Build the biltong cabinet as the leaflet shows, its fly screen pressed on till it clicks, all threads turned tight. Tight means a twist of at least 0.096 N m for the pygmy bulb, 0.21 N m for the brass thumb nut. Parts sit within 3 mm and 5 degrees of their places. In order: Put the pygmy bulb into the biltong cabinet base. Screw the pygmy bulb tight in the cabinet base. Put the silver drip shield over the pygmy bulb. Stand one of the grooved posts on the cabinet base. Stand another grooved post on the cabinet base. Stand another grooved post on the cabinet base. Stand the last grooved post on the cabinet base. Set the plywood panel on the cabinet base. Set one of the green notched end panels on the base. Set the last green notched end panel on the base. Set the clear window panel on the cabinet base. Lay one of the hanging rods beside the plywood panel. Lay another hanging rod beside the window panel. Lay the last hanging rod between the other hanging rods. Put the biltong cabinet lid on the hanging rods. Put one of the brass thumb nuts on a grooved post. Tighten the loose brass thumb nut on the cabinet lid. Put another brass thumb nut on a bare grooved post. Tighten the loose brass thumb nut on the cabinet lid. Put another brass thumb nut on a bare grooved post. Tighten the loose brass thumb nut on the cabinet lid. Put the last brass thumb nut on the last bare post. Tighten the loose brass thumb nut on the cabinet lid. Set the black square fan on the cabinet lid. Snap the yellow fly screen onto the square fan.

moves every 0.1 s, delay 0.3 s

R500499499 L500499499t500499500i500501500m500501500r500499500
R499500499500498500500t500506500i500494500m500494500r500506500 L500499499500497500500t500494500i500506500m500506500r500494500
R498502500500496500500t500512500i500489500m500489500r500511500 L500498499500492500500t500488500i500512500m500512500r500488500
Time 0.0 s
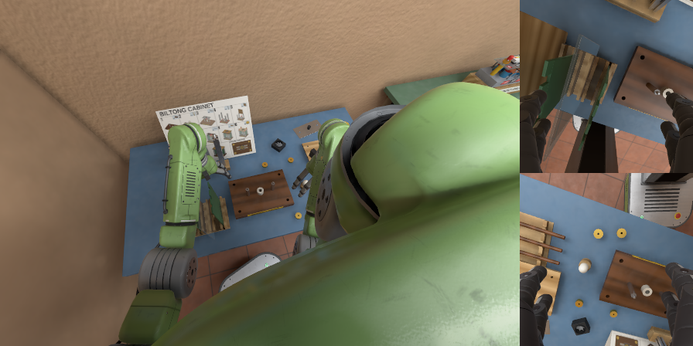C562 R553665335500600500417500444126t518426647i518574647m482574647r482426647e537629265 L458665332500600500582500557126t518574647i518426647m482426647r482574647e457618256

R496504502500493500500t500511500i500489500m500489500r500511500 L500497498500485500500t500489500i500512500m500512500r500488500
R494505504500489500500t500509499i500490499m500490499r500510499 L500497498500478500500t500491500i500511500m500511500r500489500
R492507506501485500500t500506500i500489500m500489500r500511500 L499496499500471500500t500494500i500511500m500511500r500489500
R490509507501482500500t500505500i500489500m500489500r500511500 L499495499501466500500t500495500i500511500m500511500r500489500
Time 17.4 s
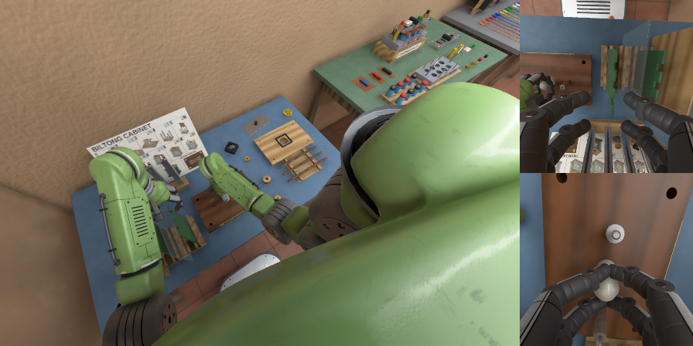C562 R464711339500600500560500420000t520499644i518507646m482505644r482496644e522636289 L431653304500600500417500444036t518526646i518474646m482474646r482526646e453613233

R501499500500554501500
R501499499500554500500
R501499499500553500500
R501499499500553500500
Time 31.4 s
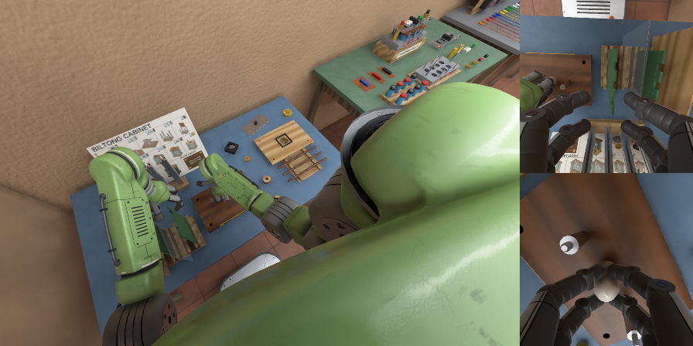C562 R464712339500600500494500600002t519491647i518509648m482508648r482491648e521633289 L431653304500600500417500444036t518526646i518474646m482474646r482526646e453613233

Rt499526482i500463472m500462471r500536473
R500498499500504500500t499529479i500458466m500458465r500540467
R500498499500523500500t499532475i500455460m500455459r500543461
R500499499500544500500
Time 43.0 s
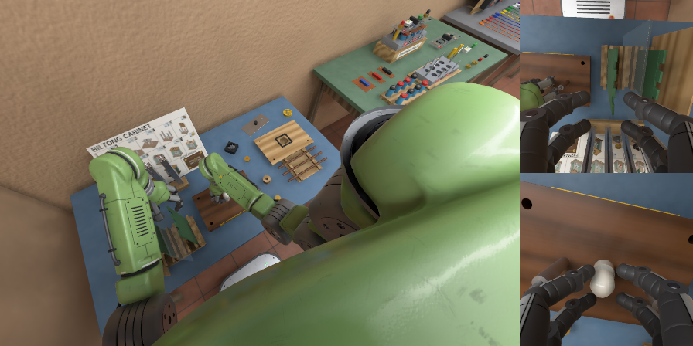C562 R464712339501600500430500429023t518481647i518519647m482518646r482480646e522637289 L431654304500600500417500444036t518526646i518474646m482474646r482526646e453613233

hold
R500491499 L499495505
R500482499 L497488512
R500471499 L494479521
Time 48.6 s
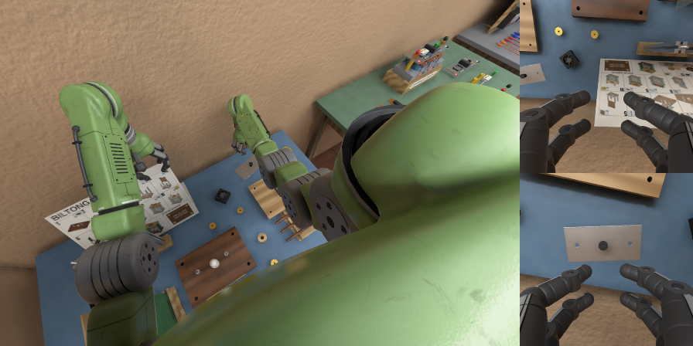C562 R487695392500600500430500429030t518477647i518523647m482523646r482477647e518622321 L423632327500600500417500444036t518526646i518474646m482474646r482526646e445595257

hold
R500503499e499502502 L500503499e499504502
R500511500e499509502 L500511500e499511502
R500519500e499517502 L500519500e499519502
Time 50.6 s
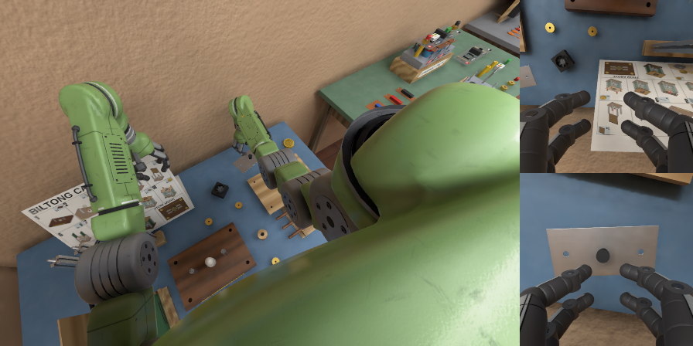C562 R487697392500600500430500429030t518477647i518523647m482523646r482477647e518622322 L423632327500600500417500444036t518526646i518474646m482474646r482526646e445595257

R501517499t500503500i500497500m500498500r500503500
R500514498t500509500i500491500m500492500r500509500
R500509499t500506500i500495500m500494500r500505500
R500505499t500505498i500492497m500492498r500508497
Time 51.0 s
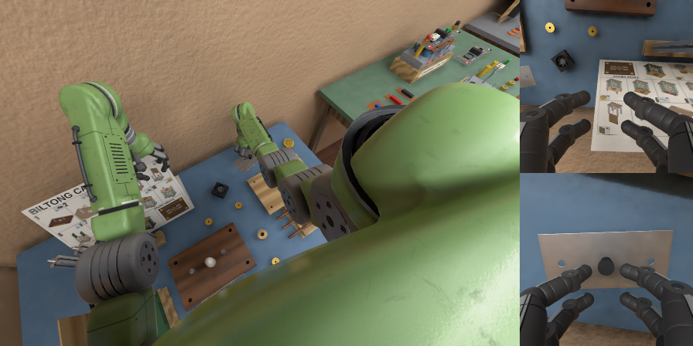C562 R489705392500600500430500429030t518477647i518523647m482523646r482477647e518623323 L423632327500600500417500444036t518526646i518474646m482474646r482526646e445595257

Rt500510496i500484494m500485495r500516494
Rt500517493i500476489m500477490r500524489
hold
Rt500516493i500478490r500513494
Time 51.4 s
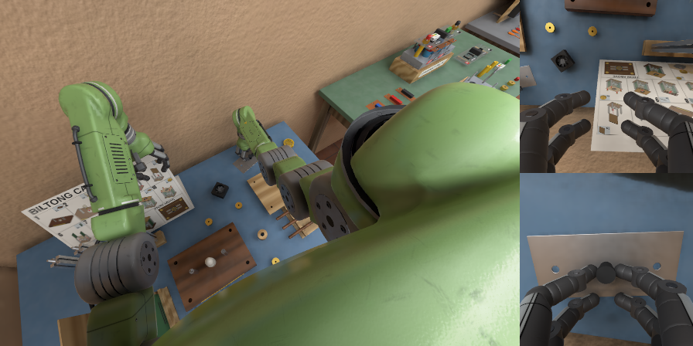C562 R489709392500600500430500429015t518484646i518515646m482515645r482486645e517622324 L423632327500600500417500444036t518526646i518474646m482474646r482526646e445595257

Rm500487494
hold
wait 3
R501496499
R501495499
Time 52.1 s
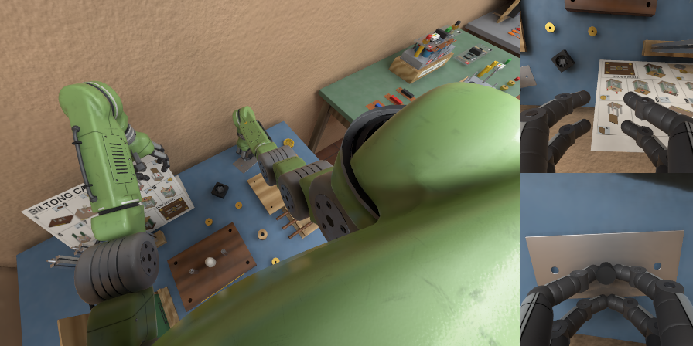C562 R489709392500600500430500429011t518487645i518513645m482506643r482495642e518622324 L423632327500600500417500444036t518526646i518474646m482474646r482526646e445595257

hold
hold
hold
R500491498 L497494501
R500485498 L493488506
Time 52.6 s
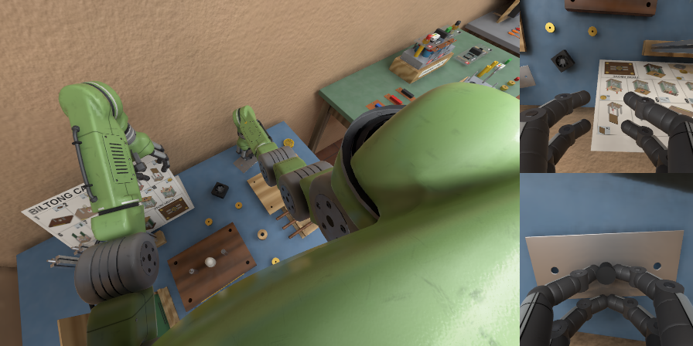C562 R489708392500600500430500429011t518487645i518513645m482506643r482495642e518622324 L423632327500600500417500444036t518526646i518474646m482474646r482526646e445595257

R500483499500503500500 L488479512
R500485499500506500500 L483471516
R500490499499510501500 L478463521
R500496499499512501500 L476460524
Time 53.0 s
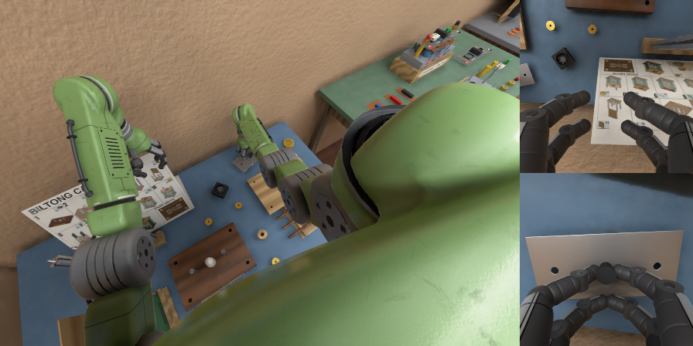C562 R489705392500600500429500429011t518487645i518513645m482506643r482495642e518623323 L421629329500600500417500444036t518526646i518474646m482474646r482526646e444593259

R500498499499511500500 L477460523
R500498499500508500500 L480464520
R500498498500505500500 L484470515
L487477511
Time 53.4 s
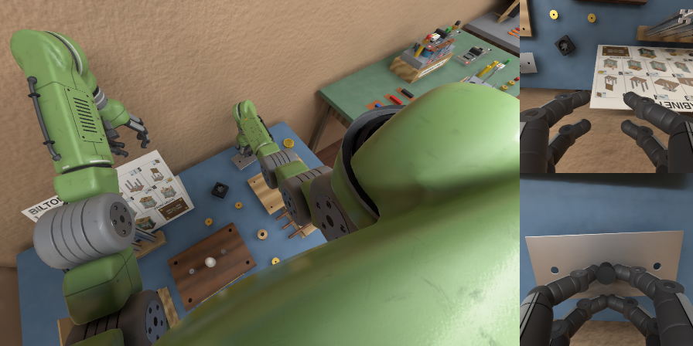C562 R489702392499600500420499440011t518487645i518513645m482506643r482495642e519623322 L412614339500600499417500444036t518526646i518474646m482474646r482526646e439580269

R501498498 L491484507
L495490503
L498496500
L500498499
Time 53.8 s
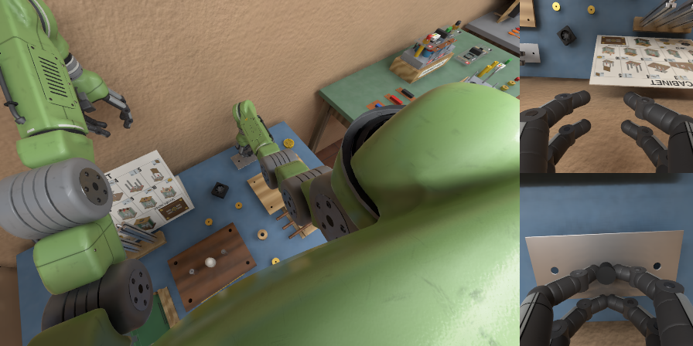C562 R489702392499600499416499445011t518487645i518513645m482506643r482495642e519623322 L406602346500600500417500444036t518526646i518474646m482474646r482526646e433567277

hold
hold
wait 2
L500499497
L500498497
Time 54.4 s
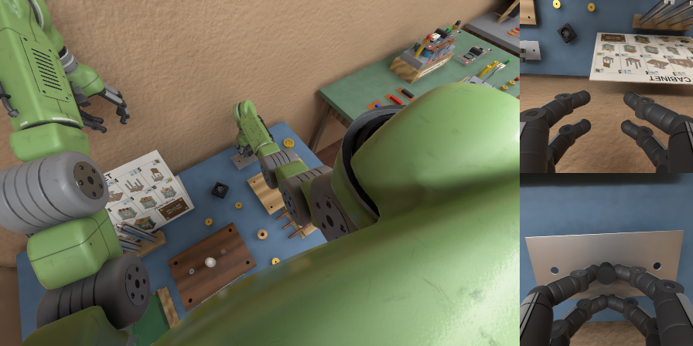C562 R489702392499600499416499445011t518487645i518513645m482506643r482495642e519623322 L405601347500600500417500444036t518526646i518474646m482474646r482526646e433565279

hold
L500498498
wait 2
R500497499 L500498497
R500491499e499491502 L500492497e499490501
R500482498e499483502 L500484498e499482501
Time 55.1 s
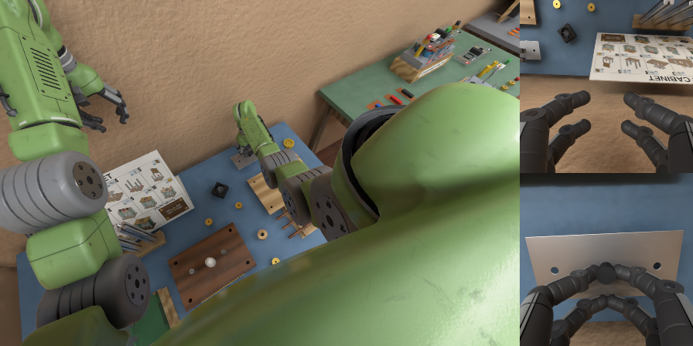C562 R489702392499600499416499445011t518487645i518513645m482506643r482495642e519623322 L405600347500600500417500444036t518526646i518474646m482474646r482526646e433565279

R500474498e499477502 L500476498e499477502
R500471498e499476502 L501473497e498475503
R500473499e499476502 L501474497e499476503
R500476498e499476503 L500477498e498478502
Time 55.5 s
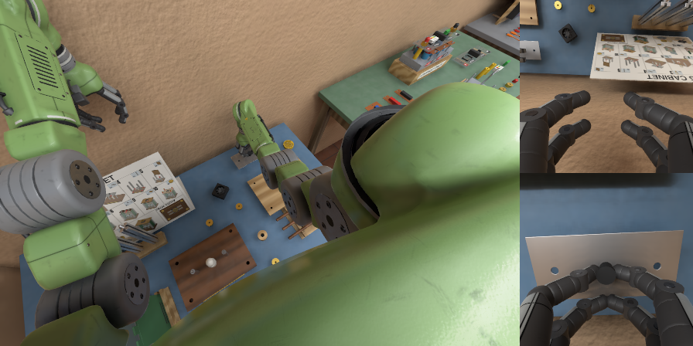C562 R489702392499600499416499445011t518487645i518513645m482506643r482495642e519624321 L405600347500600500417500444036t518526646i518474646m482474646r482526646e433565278

R500480498e499476503 L500481498e498481502
R500486499e499478504 L500486498e499486502
Re499487504 L500494498
hold
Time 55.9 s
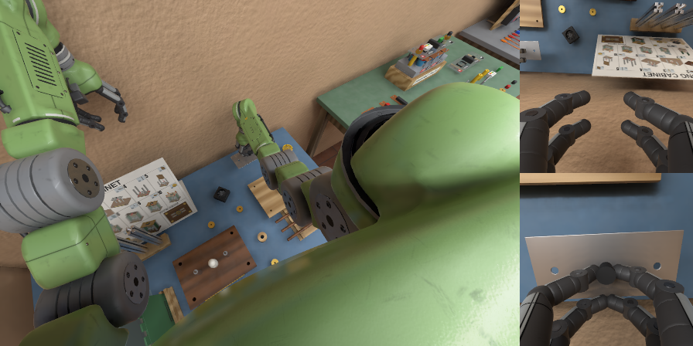C562 R489700392499600499416499445011t518487645i518513645m482506643r482495642e519625321 L405599347500600500417500444036t518526646i518474646m482474646r482526646e433564279

hold
hold
R500497498
B498500500
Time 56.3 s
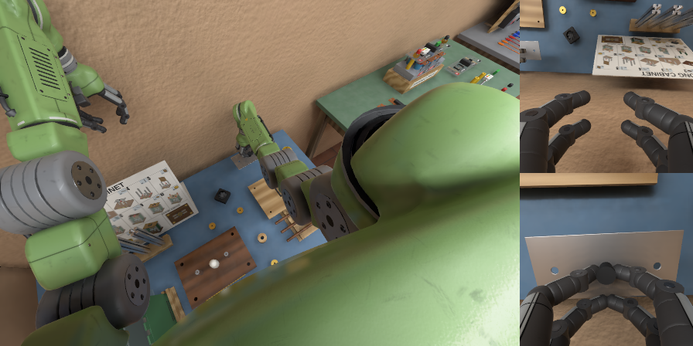C562 R489702392499600499416499445011t518487645i518513645m482506643r482495642e519623322 L405601347500600500417500444036t518526646i518474646m482474646r482526646e433564279

B489500500
B475501500
B461501500
B450501500
B442501501
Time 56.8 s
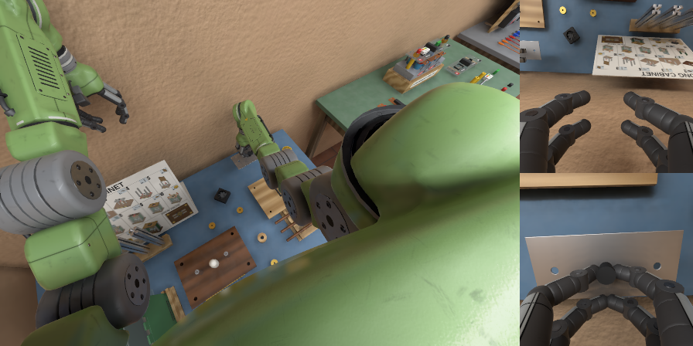C562 R489702391499600499416499445011t518487645i518513645m482506643r482495642e520623320 L405601346500600500417500444036t518526646i518474646m482474646r482526646e434564277

B438502501
B440502500
B445501500
B455501500
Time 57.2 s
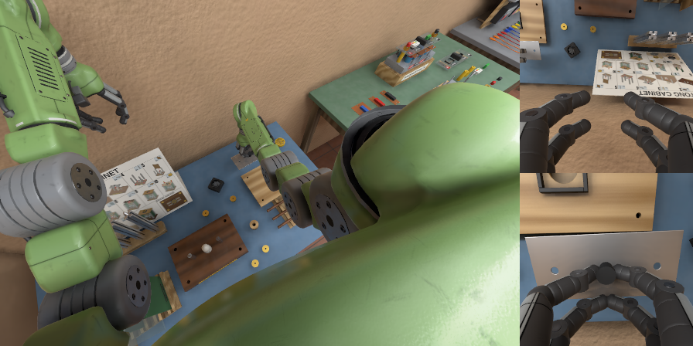C562 R490702390499600499416499445011t518487645i518513645m482506643r482495642e520624319 L406600345500600500417500444036t518526646i518474646m482474646r482526646e434564276

B468501501
B482500500
hold
hold
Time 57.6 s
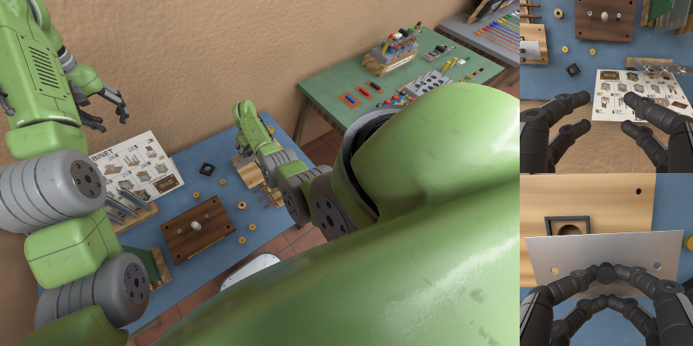C561 R488701393499600500416499445011t518487645i518513645m482506643r482495642e517623324 L404600348499600500417500444036t518526646i518474646m482474646r482526646e431564281

hold
hold
hold
hold
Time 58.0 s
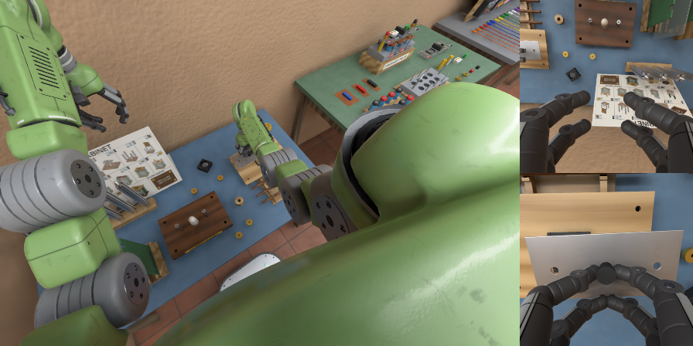C562 R488702393499600499416499445011t518487645i518513645m482506643r482495642e518623323 L404600347499600500417500444036t518526646i518474646m482474646r482526646e432564280

hold
hold
hold
hold
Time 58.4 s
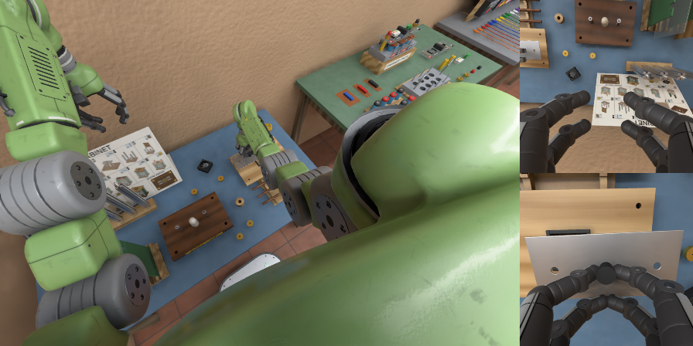C562 R489702391499600499416499445011t518487645i518513645m482506643r482495642e519623321 L405600346500600500417500444036t518526646i518474646m482474646r482526646e433564278

R495497494
R489495486
R480492476
R472490467
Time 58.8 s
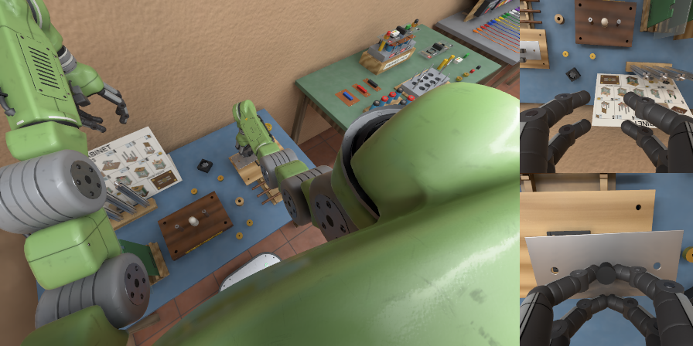C562 R489702392499600499416499445011t518487645i518513645m482506643r482495642e519623322 L405600347500600500417500444036t518526646i518474646m482474646r482526646e433564279

R465489461
R461489458
R459489456500501500500
R459489456
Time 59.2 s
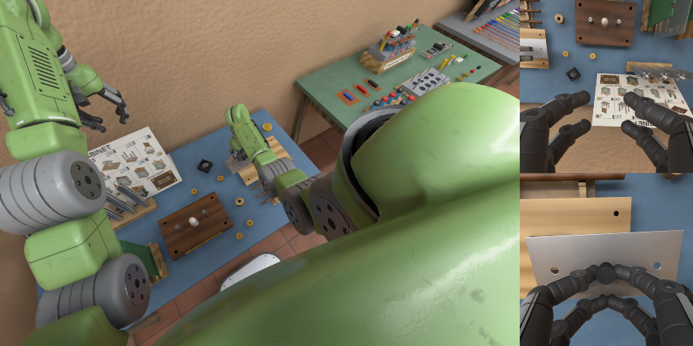C562 R481700383499600500416499445011t518487645i518513645m482506643r482495642e517627315 L405600346500600500417500444036t518526646i518474646m482474646r482526646e433564278

R459489457
R459489456
R459488456
R460488456
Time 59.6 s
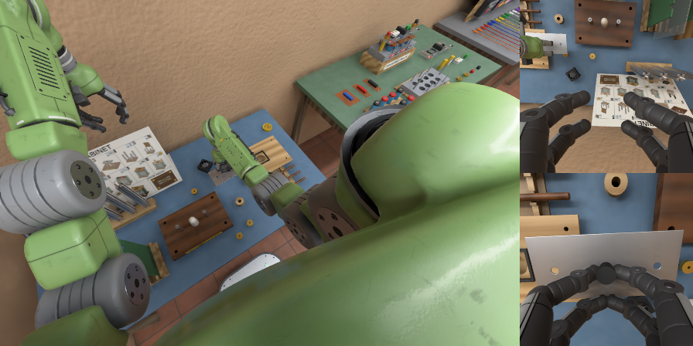C562 R464695365499600500416500446011t518487645i518513645m482506643r482495642e514630304 L405600347500600500417500444036t518526646i518474646m482474646r482526646e433564279

R460488456
R460488457499501500500
R463489460
R467490464
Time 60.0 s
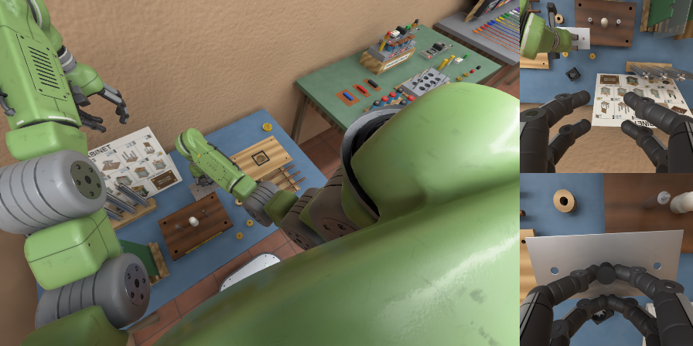C562 R447691347499600500416500446011t518487645i518513645m482506643r482495642e508630298 L405600347500600500417500444036t518526646i518474646m482474646r482526646e433564279

R474492470499500501500
R480493477
R486494485
R492496491
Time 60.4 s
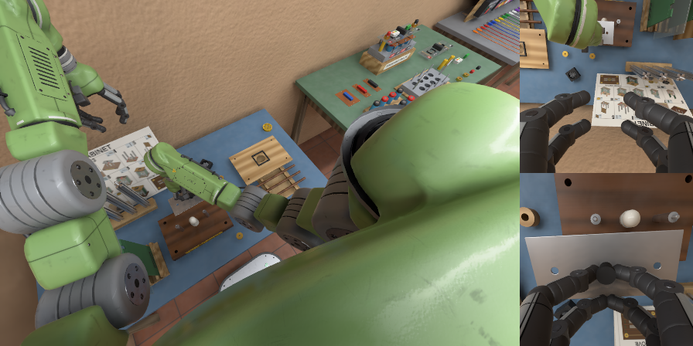C562 R431687330500600500415500447011t518487645i518513645m482506643r482495642e500627294 L405600347500600500417500444036t518526646i518474646m482474646r482526646e433564279

R497498496
hold
R502499499
R502498499
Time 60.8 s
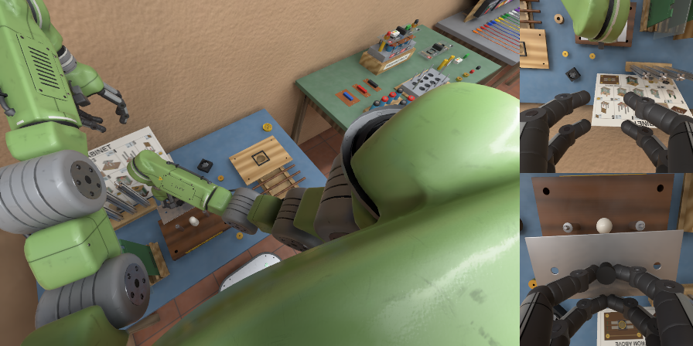C562 R424685323499600500415499447011t518487645i518513645m482506643r482495642e496625292 L405600347500600500417500444036t518526646i518474646m482474646r482526646e433564279

R502499498
R504503496
R507509492500501500500
R512516486
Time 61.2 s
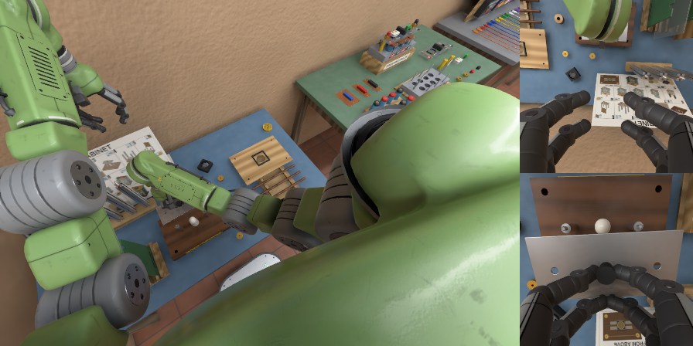C562 R424685322499600499415499447011t518487645i518513645m482506643r482495642e496625292 L405600347500600500417500444036t518526646i518474646m482474646r482526646e433564279

R515521483500501500500
R514520484500502500500
R510515488
R507510492
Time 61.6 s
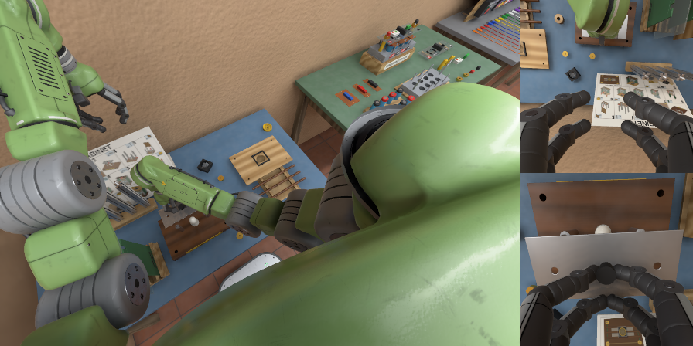C562 R427689319499600499415499448011t518487645i518513645m482506643r482495642e499628290 L405600347500600500417500444036t518526646i518474646m482474646r482526646e433564279

R504507496
R502506498 L501499499
R501506499
R501506499
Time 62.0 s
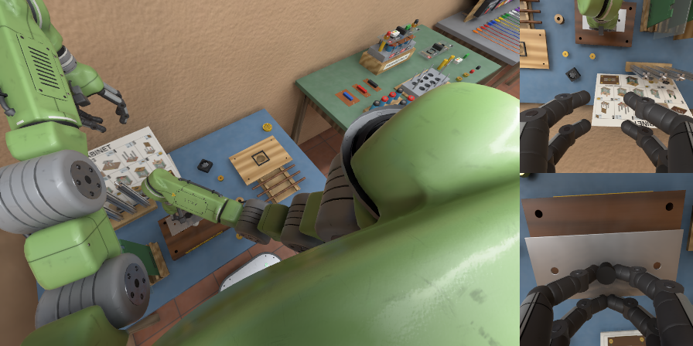C562 R431697314499600499414499449011t518487645i518513645m482506643r482495642e504632287 L405600347500600500417500444036t518526646i518474646m482474646r482526646e433564279

R501507499
R501507499
R501506500500500501500
R501503500
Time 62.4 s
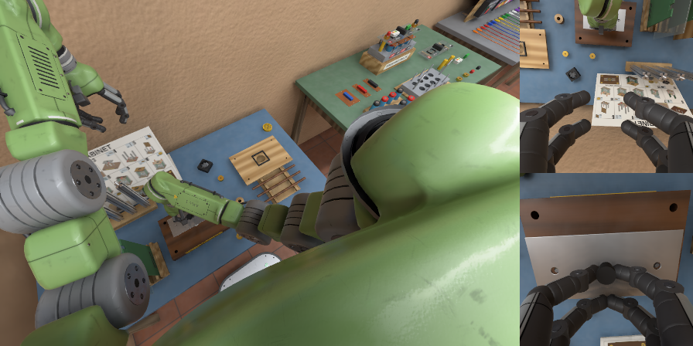C562 R431700314499600499414499449011t518487645i518513645m482506643r482495642e504632286 L405600347500600500417500444036t518526646i518474646m482474646r482526646e433564279

hold
Rt500514494i500477489
R501500499
Rt500511495i500482492m500490495r500510495
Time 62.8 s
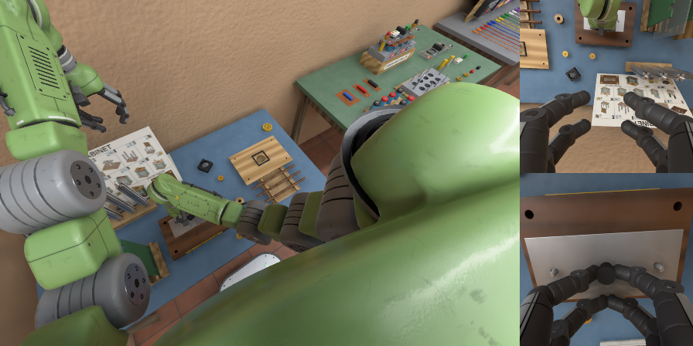C562 R431703314498600499414498449011t518487645i518513645m482506643r482495642e504633287 L405600347500600500417500444036t518526646i518474646m482474646r482526646e433564279

R501499499t500504499i500494498m500496499r500503499
R501498499t500499500i500501500m500501500r500499500
Rt500499500i500501500m500501500r500499500
R501497500t500498500i500501500m500502500r500499500
Rt500498500i500502500m500502500r500498500
Rt500494500i500505500m500507501r500492501
Rt500493500i500507500m500510502r500488502
Rt500495500m500511502r500488503
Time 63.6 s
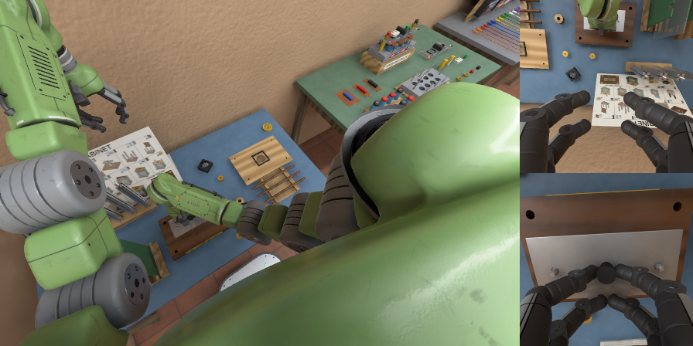C562 R431702314498600499414498449017t518484646i518517646m482509643r482493643e505633286 L405600347500600500417500444036t518526646i518474646m482474646r482526646e433564279

Ri500503500m500508502r500491502
Rt500500501r500495502
Rt500500501m500503501r500497501
hold
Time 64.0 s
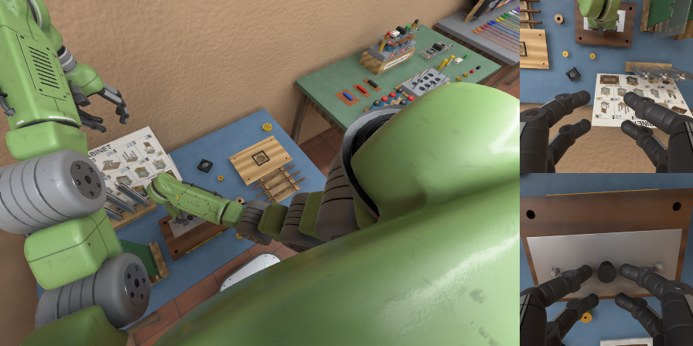C562 R431702314498600499414498449030t518478646i518523646m482519645r482482645e504633287 L405600347500600500417500444036t518526646i518474646m482474646r482526646e433564279

R501500499
Rr500499500
R501500499
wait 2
R501492500 L498507497500506500500
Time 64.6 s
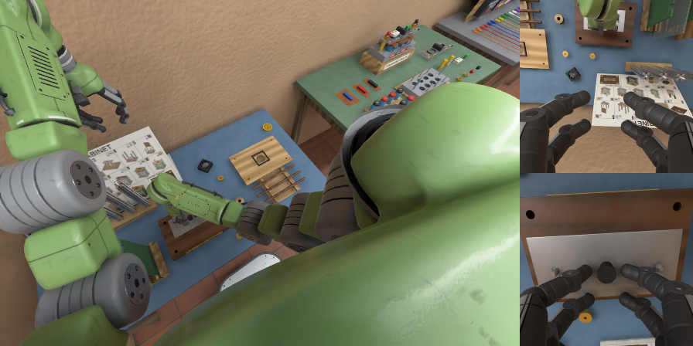C562 R431702314498600499414498449030t518477647i518523646m482522646r482477646e504633287 L405600347500600500417500444036t518526646i518474646m482474646r482526646e433564279

R502483500 L493516495500514500500e495517499
R502470501 L487528491500524500500
R504460503t500503500i500498500m500498500r500502500 L482539488500532500500
R510452510500500499500t500506500i500496500m500496500r500505500 L478547487500539500500
R517449517m500496500 L476551487500542500500
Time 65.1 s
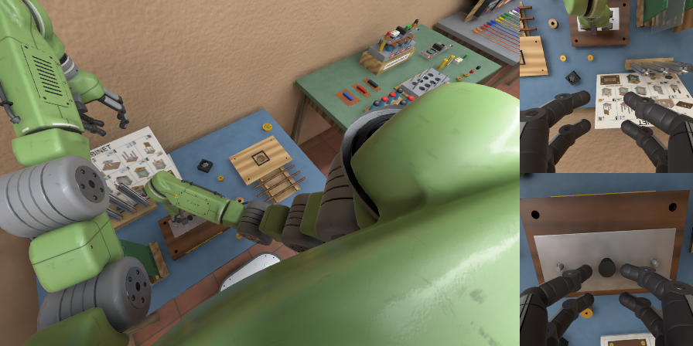C562 R432698314498600499414498449030t518477647i518523646m482522646r482477646e505633286 L402605346500600500410500456036t518526646i518474646m482474646r482526646e432567279

R521448523t500504500i500496500m500496500r500505500 L476552486500544501500
R524451526500500498500i500496500m500496500r500504500 L476552486500544501500
R523454525i500499500m500499500r500501500 L477550487501542500500
R520458522t500506498i500493498m500493498r500507498 L479547488501539500500
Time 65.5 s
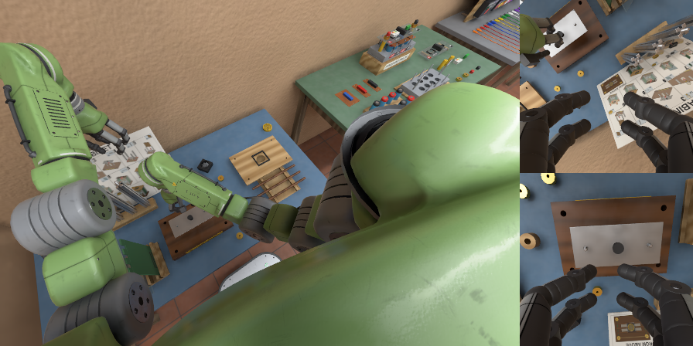C562 R436677320498600500414498449021t518483647i518520646m482519646r482481646e507630288 L393626341500600500401500512036t518526646i518474646m482474646r482526646e429579275

R516465518t500501500i500498500m500499500r500501500e499485507 L482539489501533501500e492520495
R513472513t500499500e497494506 L486530491500526501500e493516497
R508480508501500499500 L490520494500518501500
R506487505 L494511496501510501500
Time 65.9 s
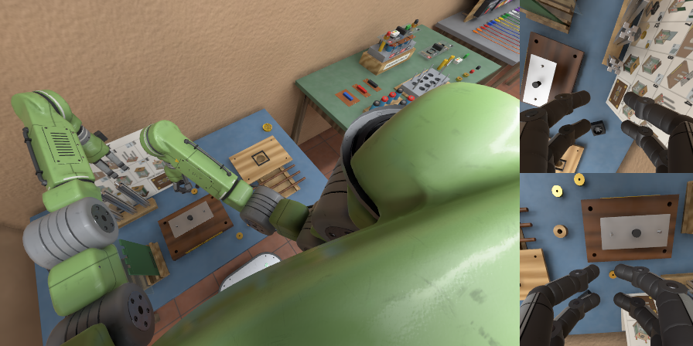C562 R445659330499600500414499449012t518487646i518515645m482514646r482486646e508623292 L383647335501600500425500566036t518526646i518474646m482474646r482526646e425590271

Re503475499 L499505497501505500500
hold
R501499499
hold
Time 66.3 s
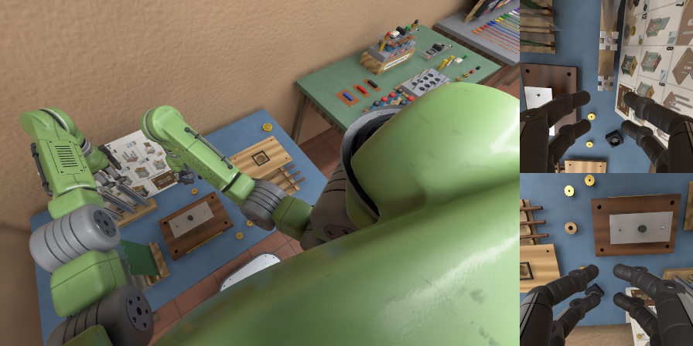C562 R448652333500600501414500449015t518485647i518515646m482515646r482485646e509618293 L379655333500600500443500582036t518526646i518474646m482474646r482526646e423595269

hold
hold
L501499499
Re503482499
L502499500
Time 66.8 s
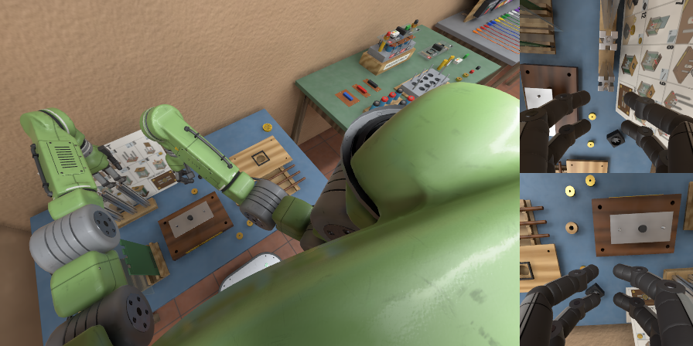C562 R448652333500600500414500449015t518485647i518515646m482515646r482485646e508617294 L379655333500600501443500582036t518526646i518474646m482474646r482526646e423595269

hold
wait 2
L500507498500501501500
L500514496499502501500
L500519496
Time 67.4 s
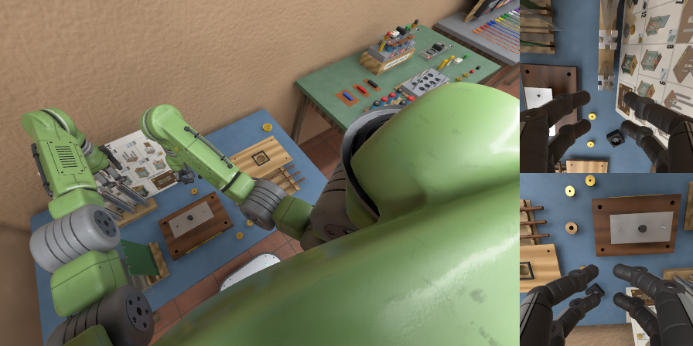C562 R448652333500600500414500449015t518485647i518515646m482515646r482485646e508617294 L379655334500600501443500582036t518526646i518474646m482474646r482526646e423595269

L500520498500501500500
L501520499
L501518499t500498500i500502500m500502500r500498500
L501515499t500492500i500508500m500508500r500492500
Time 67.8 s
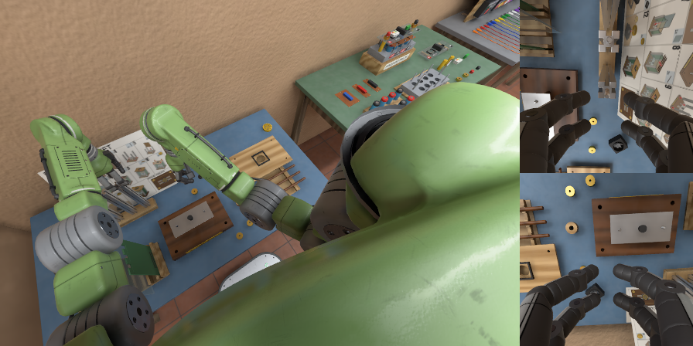C562 R448652333500600500414500449015t518485647i518515646m482515646r482485646e508617294 L378662333500600499445500583036t518526646i518474646m482474646r482526646e423597269

L501511499t500489500i500511500m500511500r500489500
L501505499t500497499i500506498m500506498r500494498
Lt500486495i500521492m500521492r500479492
Lt500475488i500535481m500533481r500467481
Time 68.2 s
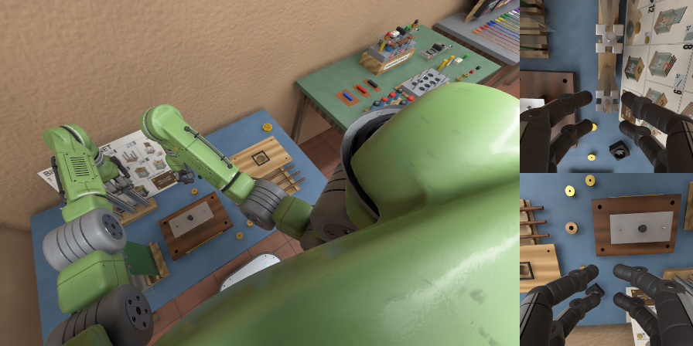C562 R448652333500600500414500449015t518485647i518515646m482515646r482485646e508617293 L378670333500600499445500584027t518521646i518478647m482478647r482522647e423601269

Lt500468482i500542473m500538475r500462475
Lt500470483i500541474m500529481r500471481
Lt500469483i500542474m500529481r500471481
Li500542473
